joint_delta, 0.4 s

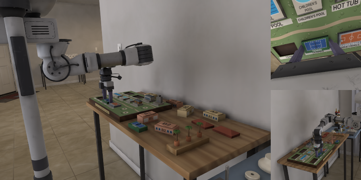R joints 20 95 -97 122 91 -81 102, 551 269 861, 0 1 -100, 0 -100 -1, 83. Torso joints 631. Base. Camera 97 -851 1178, 49 84 -21, 86 -51 -5

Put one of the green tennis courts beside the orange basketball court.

R500499498500498501501510 B500500500
